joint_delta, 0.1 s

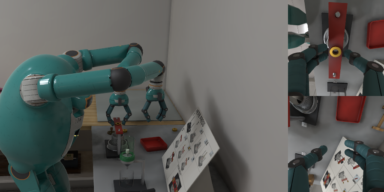R joints 112 29 -83 78 104 -85 37, 480 43 999, 0 0 -100, 82 58 0, 37, tips 0 -27 145, 12 26 146, -12 26 146. L joints 101 53 -80 131 -86 82 115, 308 83 947, -1 2 -100, 97 26 -1, 35, tips 0 26 145, 12 -26 146, -12 -26 146. Torso joints 467. Base. Camera 596 -1598 1655, -10 94 -32, 99 12 5

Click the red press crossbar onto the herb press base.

R500500500500500500500501t500500500i500500500m500500500 L505508510508506499502502t500501500i500499500m500500500 B500500500
